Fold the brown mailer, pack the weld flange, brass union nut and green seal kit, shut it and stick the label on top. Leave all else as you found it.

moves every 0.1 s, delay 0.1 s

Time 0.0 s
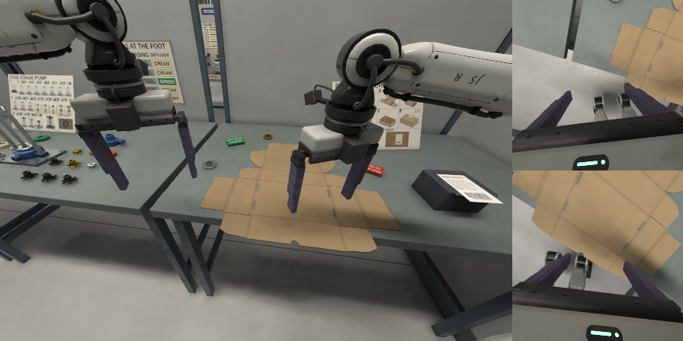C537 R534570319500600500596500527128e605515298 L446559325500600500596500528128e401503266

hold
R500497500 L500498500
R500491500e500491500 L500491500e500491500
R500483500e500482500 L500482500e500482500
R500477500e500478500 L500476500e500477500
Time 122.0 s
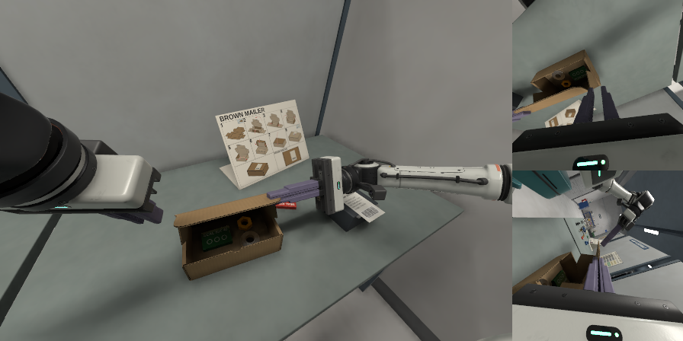C536 R505567317405500469488408537002e618538290 L453560304494590544400492502018e393484235

R502521497551500517500 L556496526484543508540e535510555
R501521501552500517500 L554504525484546508540
R499520504551500517500 L551509524484547508539
R499517506547500516500 L549513522484546508500
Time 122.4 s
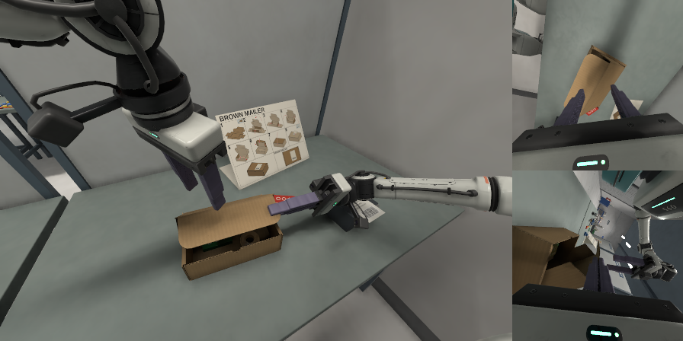C537 R505576316405500469512408463002e618543290 L476559314504598520424489565075e407488257

R498514506539500513500e495508505 L546517519485543507500
R499506502516500505500e497502503 L531525512490529504500
R501497498491500497500e502497498 L513531505497513502500
R502491495474500491500 L501525502501504500500
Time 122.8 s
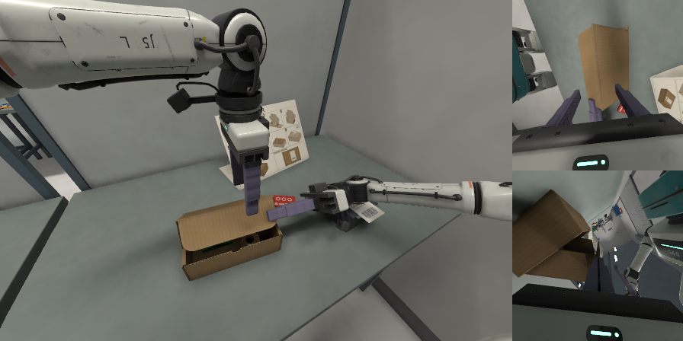C537 R504580318405500469523431432002e616547291 L492568320500600499468501595085e430501276

R502488495467500489500 L499515502
R501488496469500490500 L499507503
R501490498476500492500e502490499 L499505502
R500494499486500495500e501494499
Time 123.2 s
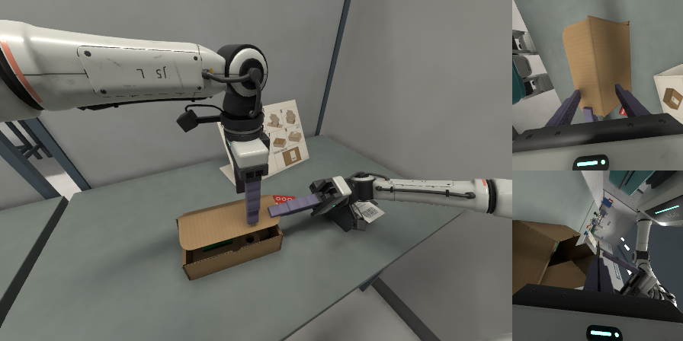C537 R505576316405500469510405469002e618544290 L492574320500600500469500595085e430504278

Re501499499
R500500499499500500500
hold
hold
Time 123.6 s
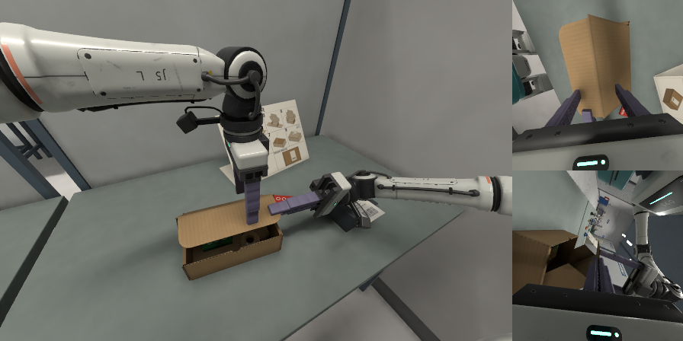C537 R505574316405500469507403477002e618543289 L492574321500600500469500595085e430504278

R501500500500500500528
R502500500
hold
R502500501
R503500502
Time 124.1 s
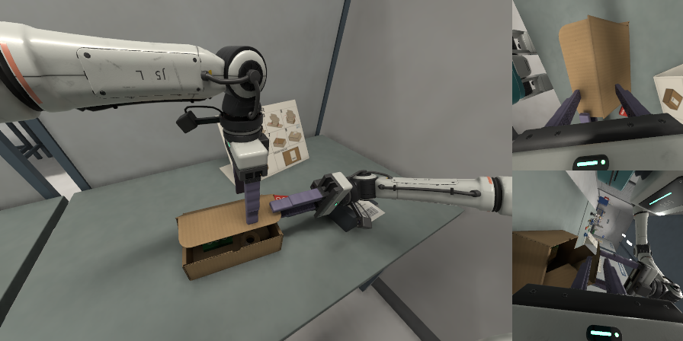C537 R506574316405500469507403477030e618543289 L492574321500600500469500595085e430504278

R508500503
R522500507
R534501514500500499470
R537505526501501491500
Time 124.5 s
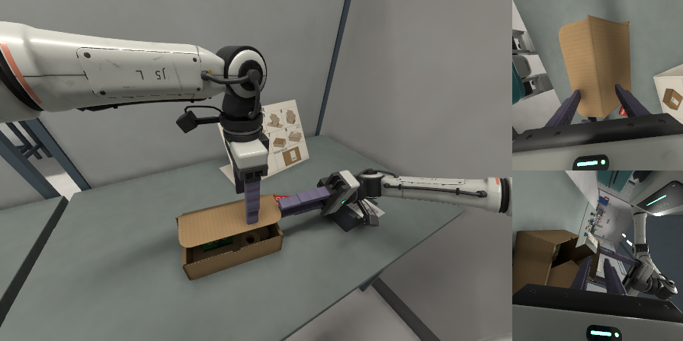C537 R513575318405500469507403477030e620542287 L492574321500600500469500595085e430504278

R531511537501502480500
R514517546501503469500e488481516 Le501500500
R498521552501504462500e475472530
R488522556502505460500
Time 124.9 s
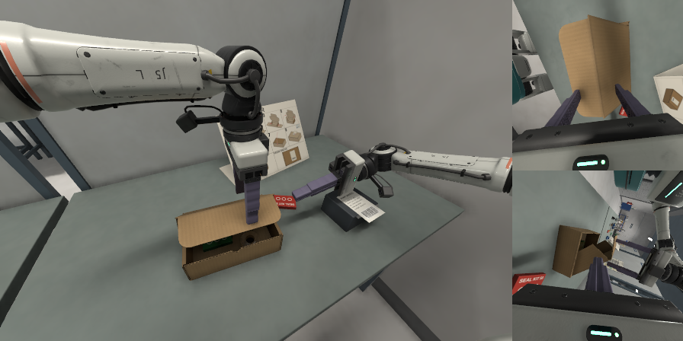C537 R522580335410533472473406477000e619538288 L492574321500600500469500595085e430504278

R482523556502505464500
R472523550502503475500
R461524542501502487500
R452528524501501495500
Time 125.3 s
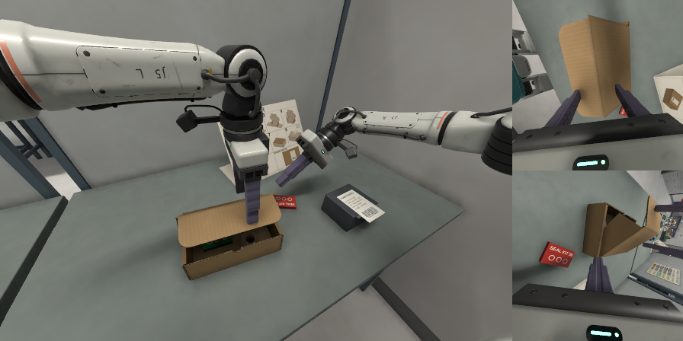C537 R514589357431569477435427478000e599527306 L492574321500600500469500595085e430504278

R448532506
R448535490e473510511
R451535481
R460531478
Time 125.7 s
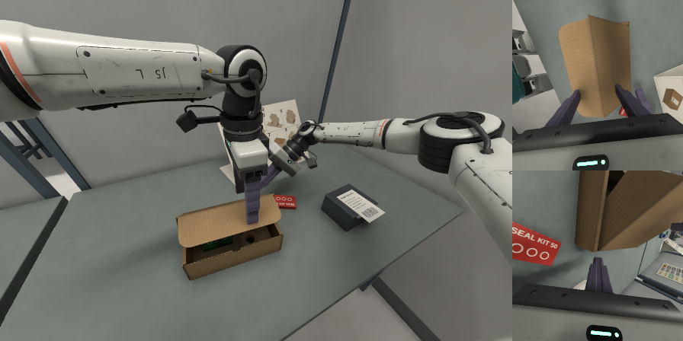C537 R492603359433571477433429478000e581532316 L492574321500600500469500595085e430504278

R471524479 L500502500
R485514485 L500506500
R496506490 L500512500
L500516501505500502500
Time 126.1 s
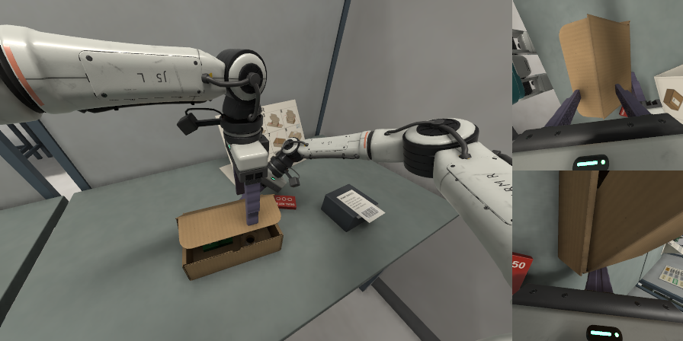C537 R482611352433571478433429478000e576535317 L492576321500600500469500595085e430505278

R501501497 L500518502511500504500
L499517504513500504500
L498515506511500504500
L497513508509500503500
